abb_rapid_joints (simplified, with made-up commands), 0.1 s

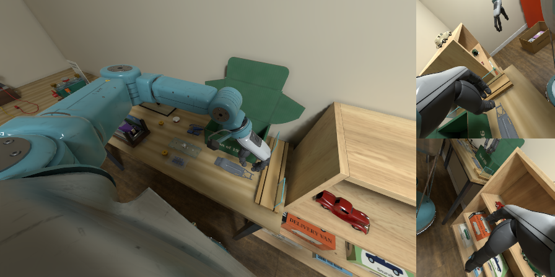R joints -43 27 60 127 89 -83 -59, 200 -440 861, 0 0 -100, 77 64 1, 96, tips 15 -12 123, 21 106 124, 4 106 125. L joints 87 45 -87 123 79 -53 3, 397 61 935, 0 0 -100, -25 97 0, 16, tips 15 -31 124, 21 -62 125, 4 -62 125. Torso joints 283. Base. Head 35 50. Camera 141 44 1333, 53 37 -77, 57 -82 0
T_ROB_R: MoveAbsJ [-43.2,27.0,60.0,127.0,89.2,-83.0,-58.6], v10, fine, tool0;
T_ROB_R: g_MoveTo 96.0;
T_ROB_R: Set_thumb [15.0,-12.0,123.1];
T_ROB_R: Set_index [21.2,105.6,124.3];
T_ROB_R: Set_middle [4.1,106.3,125.3];
T_ROB_L: MoveAbsJ [86.8,44.7,-87.4,123.1,78.5,-53.0,3.1], v10, fine, tool0;
T_ROB_L: g_MoveTo 15.6;
T_ROB_L: Set_thumb [14.5,-31.3,124.1];
T_ROB_L: Set_index [20.9,-61.6,124.8];
T_ROB_L: Set_middle [3.7,-62.3,125.1];
Set_torso [282.8];
Set_base [0.0,0.0,0.0];
Set_head [35.0,50.1];

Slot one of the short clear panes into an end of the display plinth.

T_ROB_R: MoveAbsJ [-43.2,27.0,59.7,126.8,89.0,-82.9,-58.9], v20, fine, tool0;
T_ROB_L: MoveAbsJ [87.3,33.7,-88.1,115.9,77.9,-52.9,3.5], v500, fine, tool0;
T_ROB_L: g_MoveTo 15.4;
T_ROB_L: Set_thumb [14.6,-32.2,124.6];
T_ROB_L: Set_index [21.0,-61.6,124.8];
T_ROB_L: Set_middle [3.7,-62.5,125.2];
Set_torso [284.6];
Set_base [-0.1,0.1,0.0];
Set_head [34.9,50.0];
